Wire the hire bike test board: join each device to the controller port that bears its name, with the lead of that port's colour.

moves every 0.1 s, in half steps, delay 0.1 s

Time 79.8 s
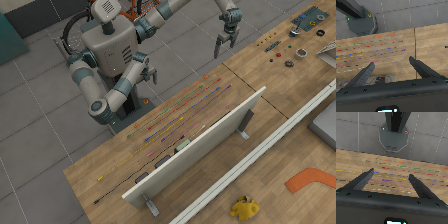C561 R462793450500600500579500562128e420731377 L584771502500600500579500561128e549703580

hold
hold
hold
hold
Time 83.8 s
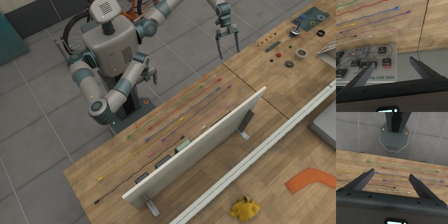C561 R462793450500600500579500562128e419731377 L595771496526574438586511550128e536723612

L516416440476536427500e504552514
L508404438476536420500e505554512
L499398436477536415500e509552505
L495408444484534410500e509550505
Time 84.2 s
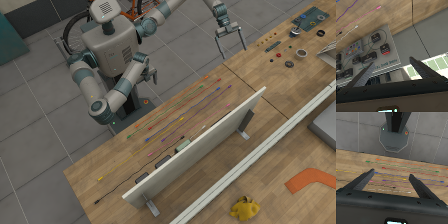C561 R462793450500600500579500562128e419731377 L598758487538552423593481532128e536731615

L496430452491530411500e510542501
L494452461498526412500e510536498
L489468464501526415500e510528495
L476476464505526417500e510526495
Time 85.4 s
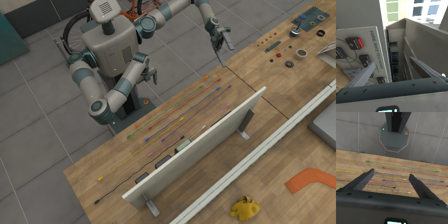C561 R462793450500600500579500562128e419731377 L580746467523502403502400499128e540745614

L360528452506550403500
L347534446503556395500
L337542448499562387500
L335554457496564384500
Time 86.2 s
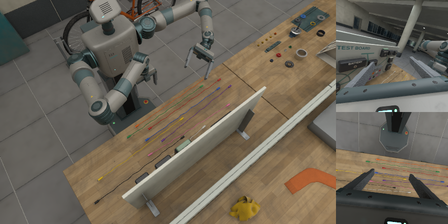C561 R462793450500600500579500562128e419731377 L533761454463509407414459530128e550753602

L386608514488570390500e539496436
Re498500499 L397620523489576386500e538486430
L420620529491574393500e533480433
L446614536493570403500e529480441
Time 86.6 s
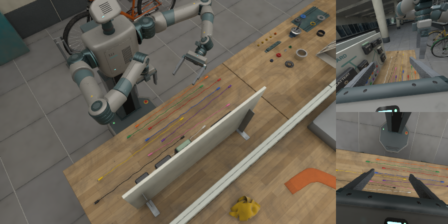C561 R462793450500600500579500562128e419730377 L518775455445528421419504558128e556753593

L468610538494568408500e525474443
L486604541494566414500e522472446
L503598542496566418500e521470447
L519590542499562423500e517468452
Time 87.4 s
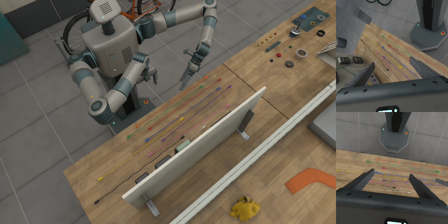C561 R462793450500600500579500562128e419730377 L517809468453580462512549587128e562745578

L574544536514542444500e508466462
L579532533516536448500e507468467
L582524533516530450500e505470470
L580514529516526456500e503468471
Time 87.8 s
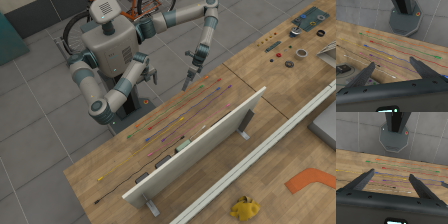C561 R462793450500600500579500562128e419730377 L529816473473593476544534583128e564740572

L576508528516522459500e502468473
L571502524515520463500
L566498522514516468500
L557494519513514472500
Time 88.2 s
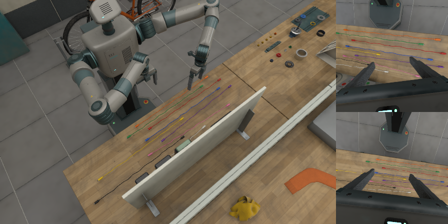C561 R462793450500600500579500562128e419730377 L542818478491599487560516578128e564735569

L547492516509510477500
L537492513508508481500e500482484
L526494509507506485500
L519494506
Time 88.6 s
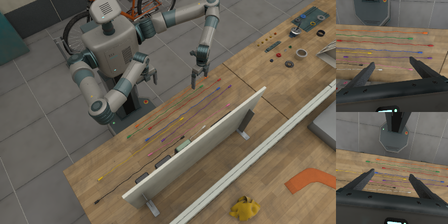C561 R462793450500600500579500562128e419730377 L549817480503600492566504575128e564733567

L507496504502502494500
hold
L499498502
hold
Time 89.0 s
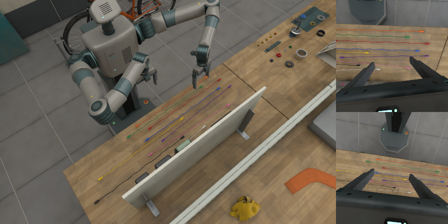C561 R462793450500600500579500562128e419730377 L551817480506600494567500574128e564732566

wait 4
L494496500
L493494502
hold
L494496500
hold
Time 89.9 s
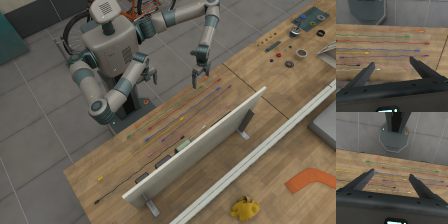C561 R462793450500600500579500562128e419730377 L551816481506600494567500574128e564732566

hold
R493510478496506499460 L498504487501494496460e507504477
R488524453492514501460 L497512476501486493460e511510457
R480540418484526500460 L497524458500476487460
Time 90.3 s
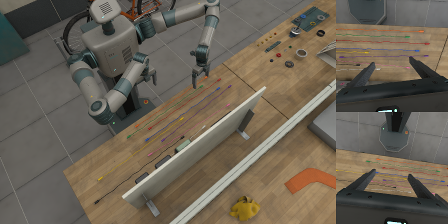C561 R462793449500600500579500561119e419730377 L551817480507600494567500575126e564732566

R475554390480534502460 L495530444500468482460
R470560375476538501460 L495536435500462479460
R468564368475540502480 L494536432500460479470
R468564368473540501500 L494538432500460479500
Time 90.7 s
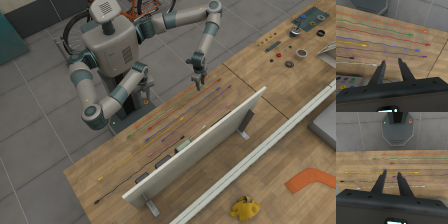C561 R459802432498599489589507545030e411734372 L551822471517598497552493585031e566732553

R470562372473540501500 L495536435498460477500
R472558382476536501500 L495534441500464479500
R473550396477532502500 L494528448500468482500
R479538419482524500500 L495522459499476486500
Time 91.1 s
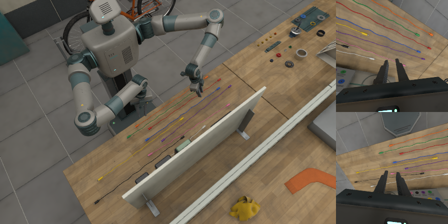C561 R455812412493597477596512524030e401739367 L551828461529596502531489594026e566732533

R484526442487518500500 L496514471498482490500
R490514465492512501500 L499508483498490493500
R494506482 L496502492
R496502492
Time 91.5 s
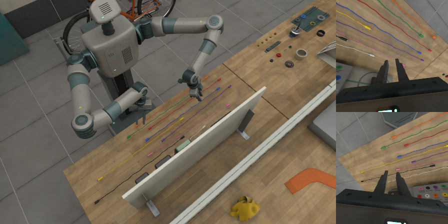C561 R452816402490595471598514513030e397742365 L551831456534594505521488597026e565733522

hold
R497500500498500499500
hold
hold
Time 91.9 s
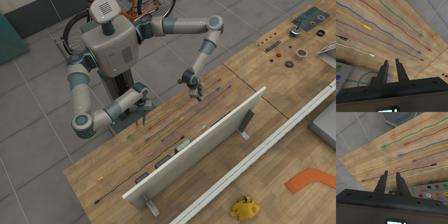C561 R452817401490595470598514512030e396742365 L550831456534594505521488597026e565733521

hold
L499498502
hold
R496498502 L499498502500498500500
R496496502 L500498503
hold
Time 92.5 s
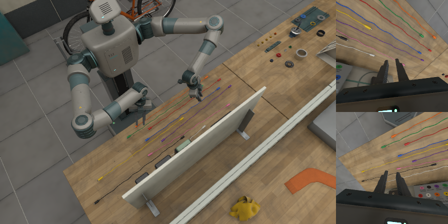C561 R452817402490595470598514512030e397742365 L551831456534594505520488597026e565733521

hold
hold
hold
R493510481497506500500 L498504490501494496500
R487522457492514501500 L497512479501486493500e487500447
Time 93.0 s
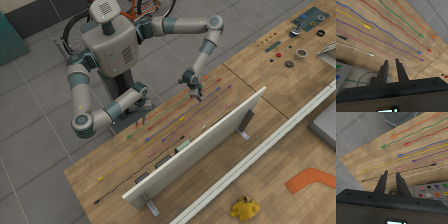C561 R452817401490595470598514512030e396742365 L551831456534594505520488597026e565733521

R480538425486524501500e474514491 L495520462500476487500e479508417
R475548400482530500500e475498495 L496526449501470483500
R471556386477534499500e475496495 L494530442501464480500
R469558379476536501500 L494532440500462479500
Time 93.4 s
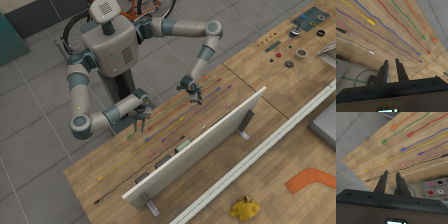C561 R449823390485592465599515498030e393743364 L551834450539591511507486599026e563734511

R469558379476538501500 L492534441500462479500
R469558379476538501500 L492534441498462477500
R469558379473538501500 L492532441498462477500
R469558379473538501500 L492532441498462477500
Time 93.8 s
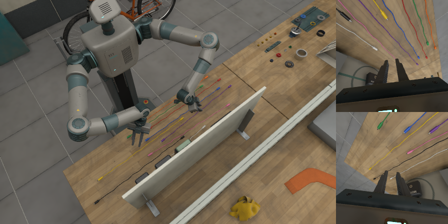C561 R445832370476587457596514476030e389746363 L550840440546586520484486598026e556739493

R469558379473538501500 L492532441500462479500
R469558382475538502500 L492534441498462480500
R469558382476538501500 L493534444500462479500
R471558383476536501500 L493534444500462479500
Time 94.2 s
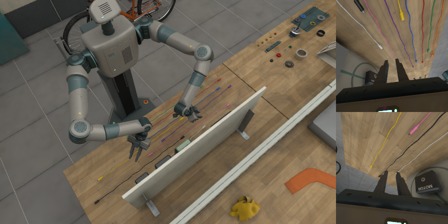C561 R440842351466581452588511454030e388752363 L549845431551581531462489592026e548746478

R472558385474536499500 L493536444500462479500
R474562386476534501500 L494540445500462479500
R477568388479528500500 L500552450498462480500
R480572394483522501500 L509564458498464480500
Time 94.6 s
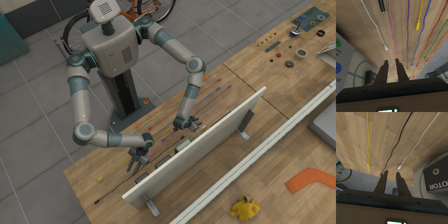C561 R436852332455574450577504436030e390760363 L548852421552574542442494581026e536756465

R487574410 L518572479497474485500
R492568425493506499500 L525572498
R497556445 L527560512
R500540463 L524544515
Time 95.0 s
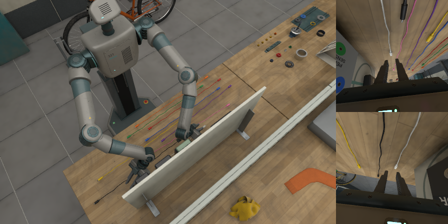C561 R433864317450571450572501430030e395770366 L551863417550571550430499572026e525769457

R501524480 L517528511498500499500
R502512491 L509516508
hold
R500502500
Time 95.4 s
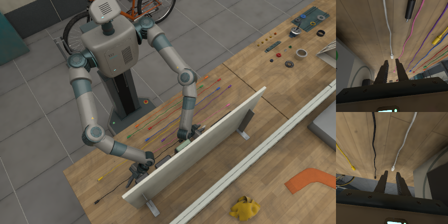C561 R433868313451571449572500430030e397774367 L554868419551571549430500572026e525774458

hold
R500498503
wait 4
R502496504 L500498506
hold
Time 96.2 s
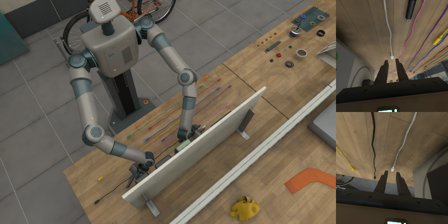C561 R433869313451571449572500431030e397774367 L554868419551571549430500572026e525774458

hold
hold
R500496503
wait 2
R492510494 L507510511500504500500
R485522487 L514524520500506500500
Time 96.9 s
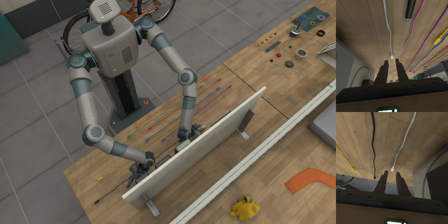C561 R434868313451571449572500431030e397774367 L554868419551571549430500572026e525774458

R477534478500498500500 L521538528500508500500
R475538476 L524542528500508500500
R477534478 L521538525
R482528484 L516530521
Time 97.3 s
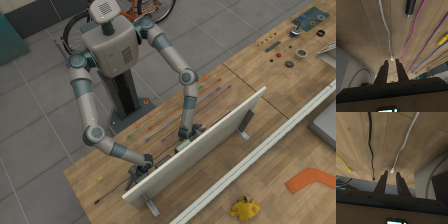C561 R431873310451571449572500431030e397777368 L557873422553571548433500574026e527776460

R488518490 L513520516
R492510494 L509512511
L505506507
R497502500
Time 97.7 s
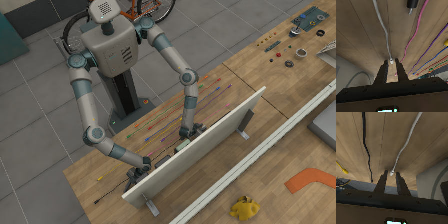C561 R429877307451571449573500431030e396780368 L559877424553570547434500575026e528779462

hold
L499500504
hold
hold
hold
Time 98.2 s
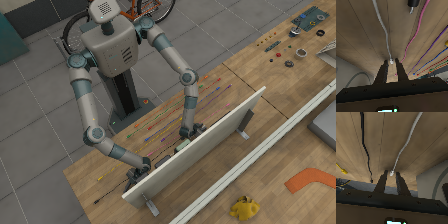C561 R428878307452571449573500431030e396780369 L559878425553571547434500575026e528779462

R500498503500500500470 L500498503500500500474
hold
hold
hold
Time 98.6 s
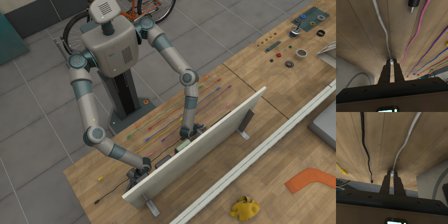C561 R428878307451571449573500431012e396780369 L559878425553570547434500575012e528779462

R500494506 L499494502
R506478518 L497478500
R513458532 L496458499500504500500
R515442539497496500500 L489438491500516500500
R513436540499492502500 L485426484500532500500
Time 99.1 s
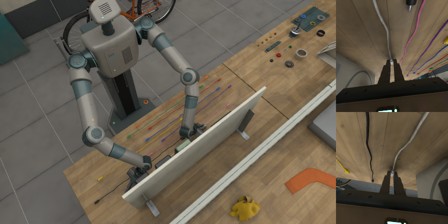C561 R430875309452571449573500432012e396779368 L559875424554570546435500576012e529777462

R507442535499488502500 L481428479500542500500
R502448525500488500500 L481434476500548500500e530448515
R499456520500488500500 L479442472500550500500e527456518
R497460516500486500500 L479446472500550500500
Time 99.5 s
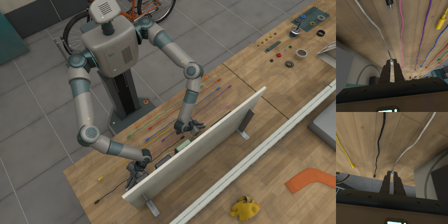C561 R431866314455571445577500436012e392771365 L556864420563570533454500589012e534766464

R497460516500484500500 L476448469500550500500
R498456514500482500500 L471450470500550500500
R500450516500478500500 L465450467500550500500
R504444517500476500500 L459450462500550500500
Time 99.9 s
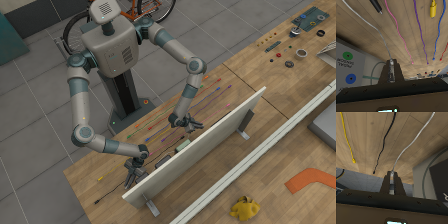C561 R431860316460571441583499444012e387766363 L552856415570570514480500598012e537758466

R507434516499470502500 L451452459502550501500
R513426519499464502500 L445454456500550500500
R514416520499458502500 L441458458500546500500
R519408524502454501500 L441464461500542500500
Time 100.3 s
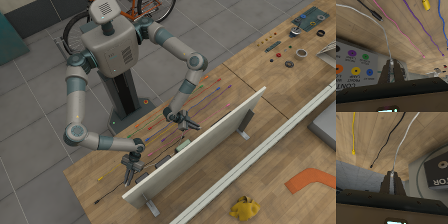C561 R432851318469570436590499456012e380758362 L546849409571571497504500600012e538750466

R521400525502452501500 L444466463500538500500
R522398527500450500500 L446468465499536502500
R524398528500450500500 L448470466499534502500
R522400529500450500500 L446468465499534502500
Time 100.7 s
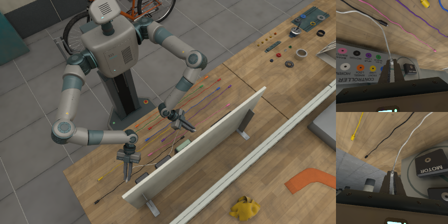C561 R435835322489570430599500484012e370748361 L536843402568571480528500596012e536745465

R522398529500450500500 L445470466500534500500
R522398529500448500500 L446468465500534500500
R524398531500448500500 L445470466500534500500
R524398531500448500500 L445470466500534500500
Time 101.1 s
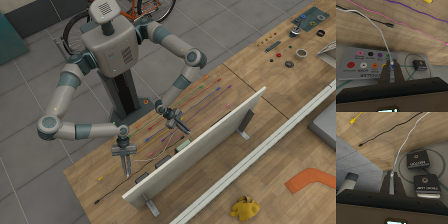C561 R439819326509571430599500512012e358738362 L527839396563571468546500589012e535740464

R524398533500450500500 L445470466500534500500
R524398533500450500500 L446468465500536500500
R525400532500450500500 L440470460499540502500
R528404526500450500500e440464525 L436476451499542502500
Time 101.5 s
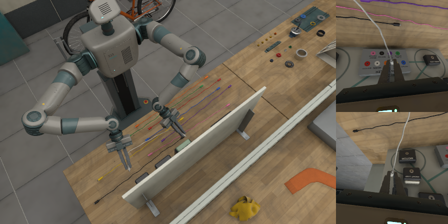C561 R443803331528571435592500539012e345731365 L518834390556571457562499579012e533736464

R536422507498456499500e465466520 L450506439499540502500
R544442485498466499500e489476509 L473540430500534500500
R549472463500478500500 L505564429500522500500
R553492450 L530568431
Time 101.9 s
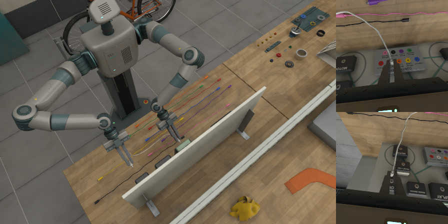C561 R448792331542571443581500559012e337725369 L511836380545571446577500564012e531736462

R547504451 L538552443e492544488
R536506460 L535530459
R524502475 L522510474
R512498486 L512502486
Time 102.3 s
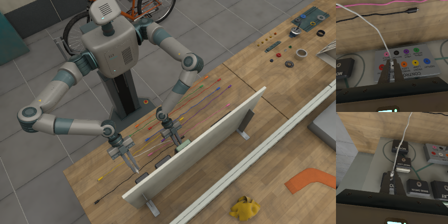C561 R456792323543571445579500562012e342725367 L516844371543571445579500562012e530743460

L507500495
hold
hold
hold
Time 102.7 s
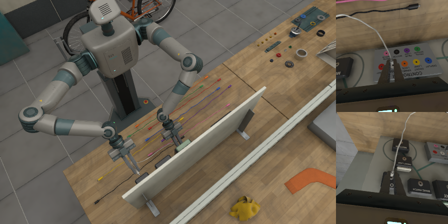C561 R456792322544571444579500562012e344726367 L517845369543571444579500562012e530744459

hold
hold
hold
hold
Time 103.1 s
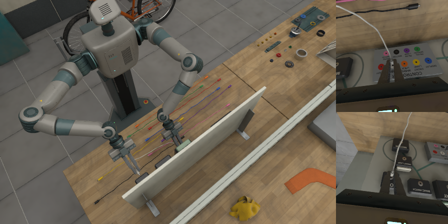C561 R456792322544571444579500562012e344726367 L518845369543571444579500562012e530744460

hold
hold
R505498497e513494498 L503496497498502499500
R508496491498500499500 L508496491
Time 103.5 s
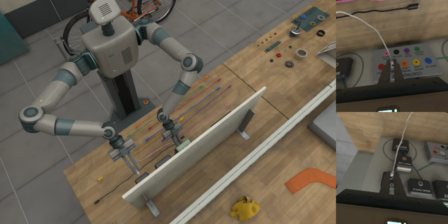C561 R456792322544571444579500562012e344726367 L518845369543571444579500562012e530744460

R510496488 L510496488
R510498488 L512498489
R510498488 L513498488
R512498486 L513498488
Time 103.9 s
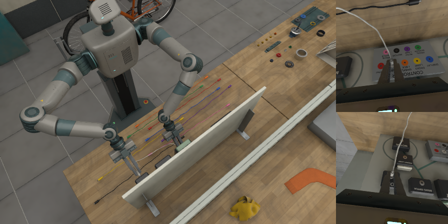C561 R458792319544570444579500562012e346725367 L519845367543570444579500561012e529744459

R513498485497500500500 L514496486498500499500
R513498485496502499500 L514496486
R516498482 L517494483495500496500
R517498477 L520494480
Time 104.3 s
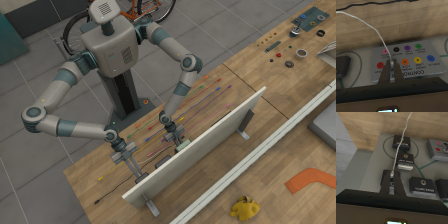C561 R459792318544570444579500562012e348725366 L520845365543571444579500561012e529745459

R519498474495500496500 L524494475
R519498471 L525492474494500495500e503522500
R516498475 L521492478
hold
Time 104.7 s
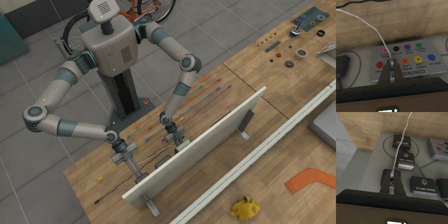C561 R460792317544570444579500562012e350725366 L521845364544571444579499561012e529746459

R516498475493502496500
hold
hold
hold
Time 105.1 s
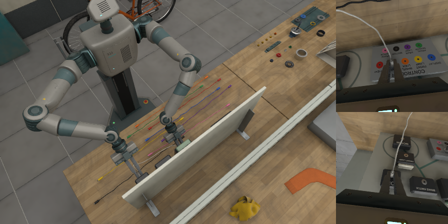C561 R460792317543571444579500562012e351725366 L521845364544571444579499561012e529748459

L521492478493500496500
R514498480 L516494485494500498500
R506498492494502498500 L508494494497500497500
R500498500496502499500 L502496501
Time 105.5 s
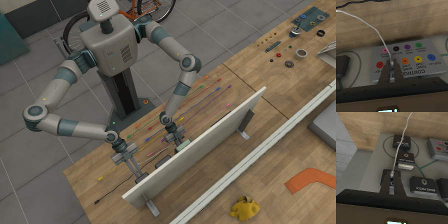C561 R460792317543571444579500561012e351725365 L521845364543571444579499561012e529748459

R496498507498500499500 L496496507498502499500
R494498510500500500500 L494496510
hold
L495496509500500500500
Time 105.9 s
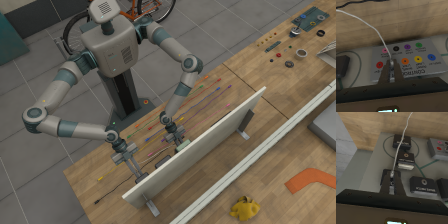C561 R460792317543570444579501561012e349725366 L521845364543570443580499560012e530747459

hold
hold
hold
R498494506500500500500 L498496506500500500500 B500500500
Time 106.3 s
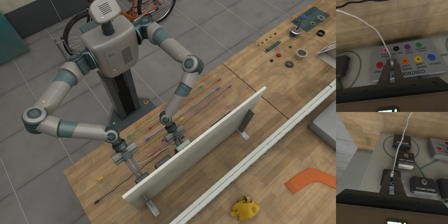C561 R460792317544570443579500561012e348725366 L521845364544570443580499560012e531747460

hold
hold
hold
R498494506500500500514 L498496506500500500514
hold
